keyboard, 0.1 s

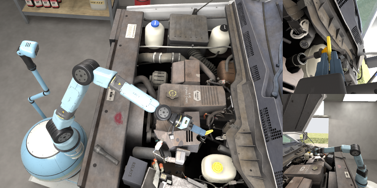R 301 1047 460, 90 24 -38, 11 -94 -34, 7. Camera 2322, 0 83 55, 100 0 0

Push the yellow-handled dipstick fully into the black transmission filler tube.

> f8 s1 x1
